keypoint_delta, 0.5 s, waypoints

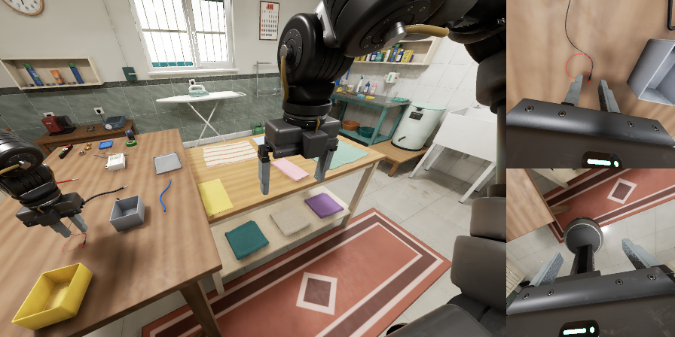R 78 208 260, 0 100 0, 95 0 30, 110. L -552 448 322, 0 100 0, 90 0 43, 30. Base. Camera 506, 0 57 83, 100 0 0

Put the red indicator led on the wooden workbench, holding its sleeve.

R501500501499500498499500499 L501445498498499502498499503 B500500500
